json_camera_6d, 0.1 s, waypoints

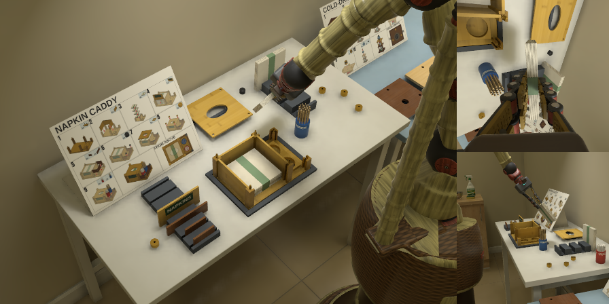R 146 -183 1756, -12 6 99, -67 -74 -4, 16. Base. Camera 1447, 0 -66 -75
{"arm": {"position": [0.146, -0.183, 1.756], "rotation": [-0.736, 0.664, -0.131, -0.666, -0.745, -0.035], "gripper": 0.016}, "base": [0.000, 0.000, 0.000]}

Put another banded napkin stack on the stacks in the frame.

{"arm": {"position": [0.137, -0.120, 1.729], "rotation": [-0.770, 0.616, -0.166, -0.578, -0.784, -0.227], "gripper": 0.000}, "base": [0.000, 0.000, 0.000]}
